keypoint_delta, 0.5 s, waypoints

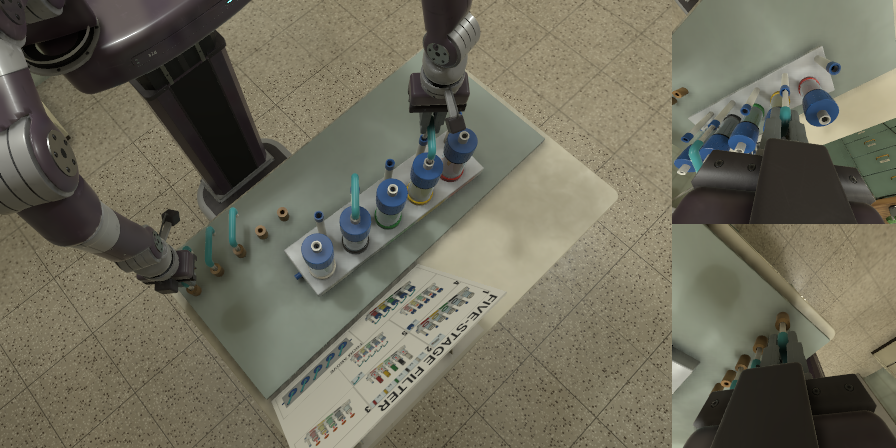R -347 933 206, 0 100 -1, -100 0 -8, 13. L 146 784 466, 1 100 -3, 100 -1 0, 13. Base. Camera 1854, -4 95 32, 100 4 0

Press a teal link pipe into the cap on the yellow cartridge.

R500500500487500500513500502 L499522500488499500514499500 B500500500
